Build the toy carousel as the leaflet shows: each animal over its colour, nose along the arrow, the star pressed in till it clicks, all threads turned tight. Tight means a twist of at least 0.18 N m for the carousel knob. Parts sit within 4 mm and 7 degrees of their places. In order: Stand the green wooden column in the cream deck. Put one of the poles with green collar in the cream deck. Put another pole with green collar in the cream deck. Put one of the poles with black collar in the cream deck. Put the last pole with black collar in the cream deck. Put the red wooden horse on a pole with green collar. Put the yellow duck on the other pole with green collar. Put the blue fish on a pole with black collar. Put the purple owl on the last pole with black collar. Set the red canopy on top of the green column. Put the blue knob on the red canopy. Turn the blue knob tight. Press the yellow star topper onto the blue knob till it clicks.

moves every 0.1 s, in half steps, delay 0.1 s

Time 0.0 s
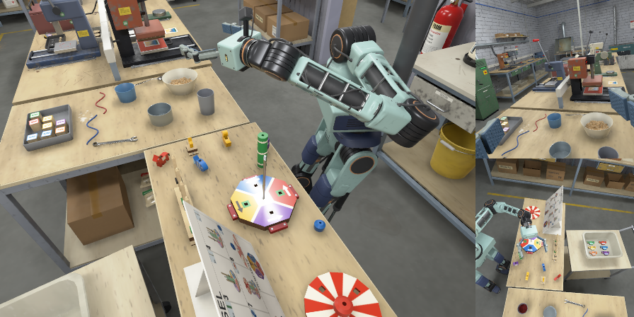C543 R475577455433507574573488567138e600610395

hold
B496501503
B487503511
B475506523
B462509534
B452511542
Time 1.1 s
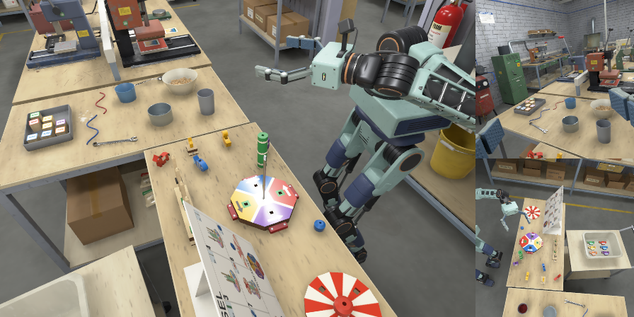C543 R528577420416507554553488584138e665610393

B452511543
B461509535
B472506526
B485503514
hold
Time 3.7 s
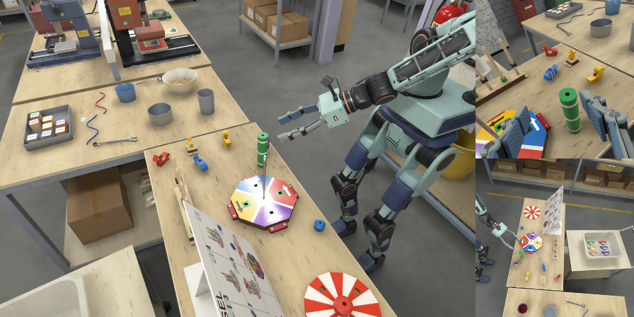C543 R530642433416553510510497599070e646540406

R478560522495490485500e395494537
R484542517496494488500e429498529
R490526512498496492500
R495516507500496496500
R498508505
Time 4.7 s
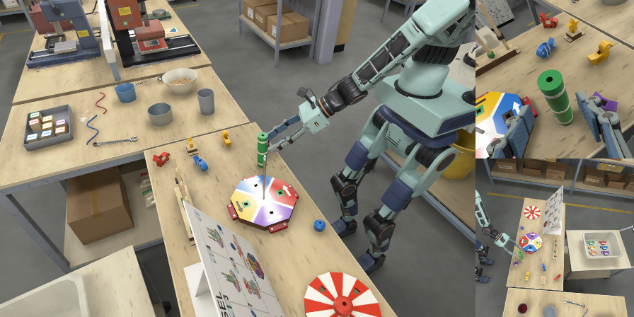C543 R525658439423564500501500600064e619538415

R471532505503500501500
R465538506
R470532504502500499460
R479522502502500499460
R487514500500500500460
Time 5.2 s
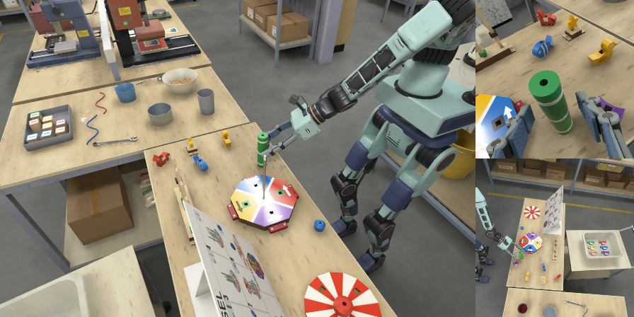C543 R518665440423564501501499600058e611547412

R494506501500500500468
hold
hold
hold
hold
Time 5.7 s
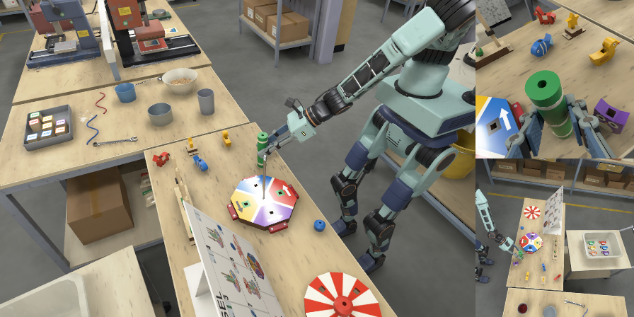C543 R516667441423564502501498600032e610548412

R500478500
R500452496500498500500
R500428487500494500500
R499416471500490500500
R499410458500486500500
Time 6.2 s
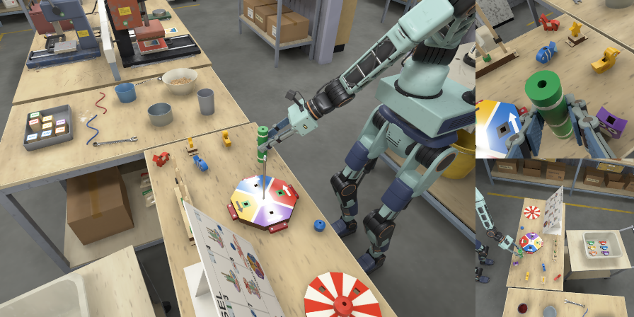C543 R516655438423564499497498600032e617536419

R497410450499484503500e545432558
R497412441499480503500
R496416435500478500500
R496420430500476500500
R497422428498476501500
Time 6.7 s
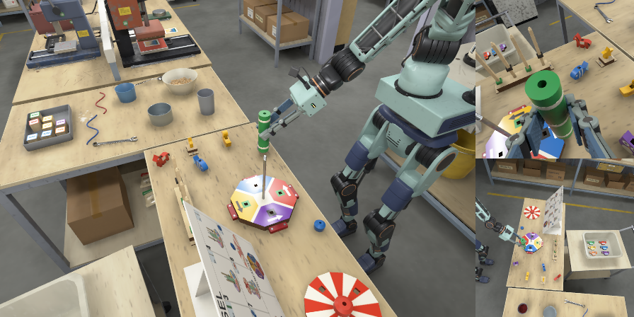C543 R516634425424564488482498598032e626522432

R496426426498474501500
R496426421498472501500
R496432426500474500500
R498444434500476500500
R499474453498482501500
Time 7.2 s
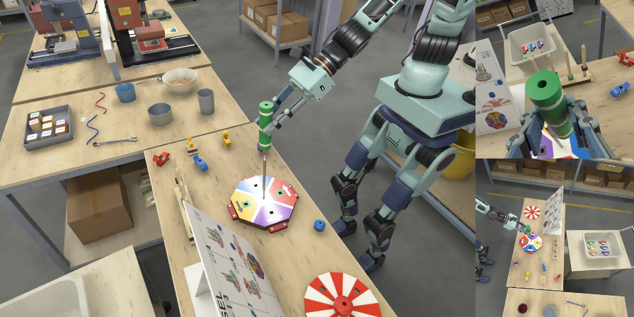C543 R515614405430564470460498592032e629514450

R497504472498490501500
R501520484
R501518493
R502508499
hold
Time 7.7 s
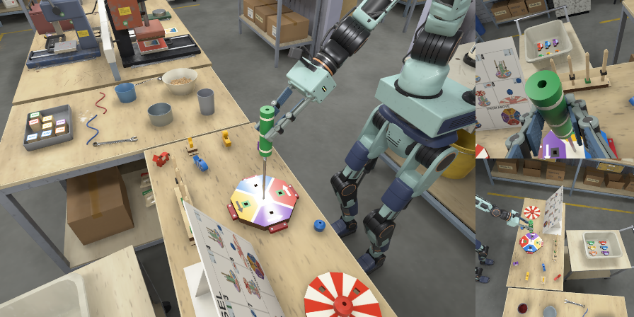C543 R514613397432564464452499588032e625514452

R501502502
hold
hold
hold
R499508503
R498516505502500499500
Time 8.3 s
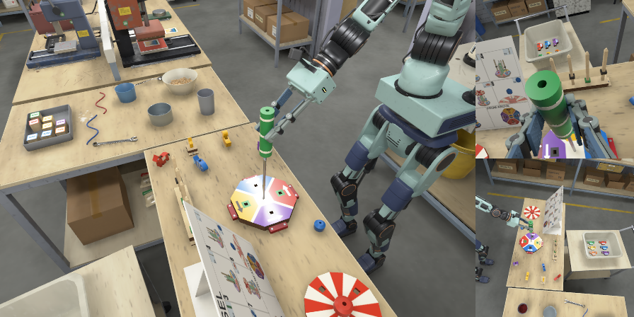C543 R515614397432564464452499588032e625514452

R499514503
R500506500
R502506499
R500512500
R500516500
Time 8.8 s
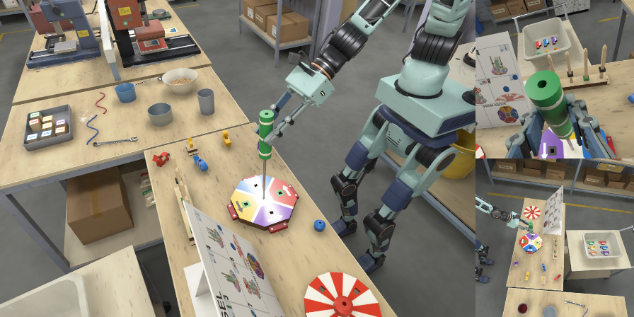C543 R514617398432565464452498588032e624515449

R500516500
R500512500
R500510500
hold
hold
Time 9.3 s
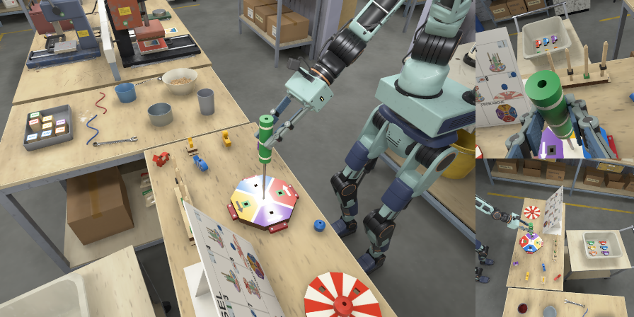C543 R514620398432564464452498588032e623516447

hold
R501504502
R502502504500500500500
hold
hold
R500502500
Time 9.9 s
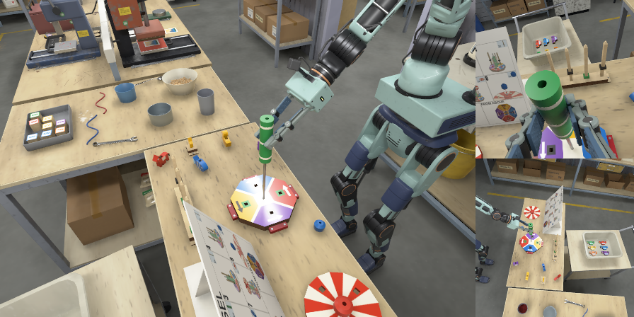C543 R515620398432564464452498588032e623516447

R500504500
hold
hold
hold
R500518500
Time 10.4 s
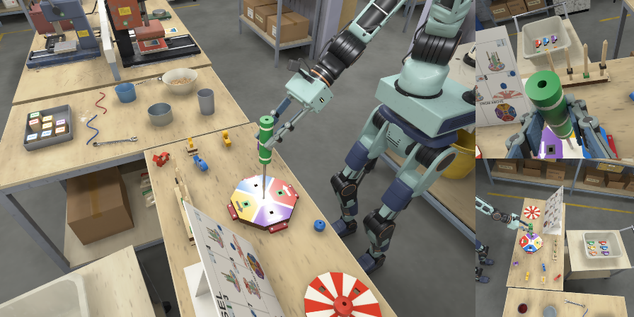C543 R515621398432564464452498588032e623516447

R500540500
R498554501
R500556500
R500556500
R502556499
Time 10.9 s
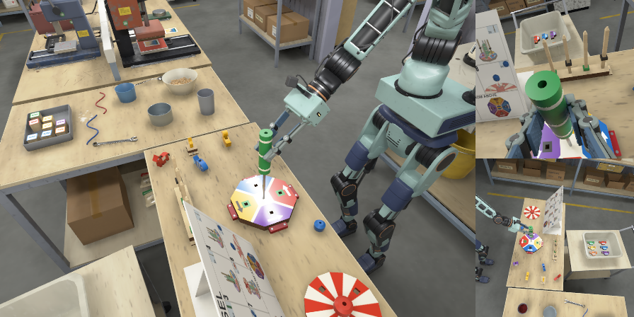C543 R514634398432564464452498588032e618523437

R501556502
R501556502
R500558500
R500558500
R500556500
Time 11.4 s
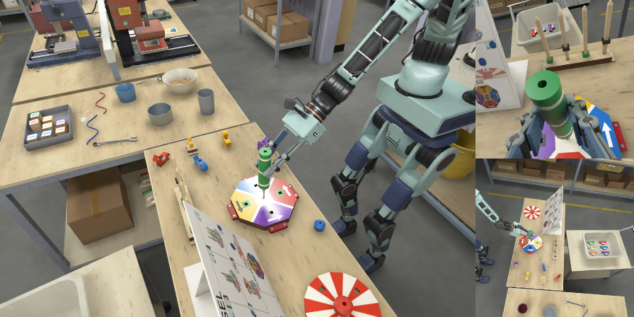C543 R514650398432564464452498587032e612532426

R500552500
R500546500501500497500
R502536499
R500524500500500500500
R500516500
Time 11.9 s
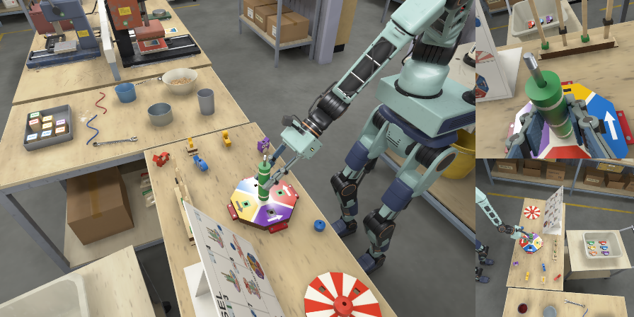C543 R514661398433565464452498587032e608541420

R501508502
R503504501
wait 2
R502504499499500498518
hold
R500502500
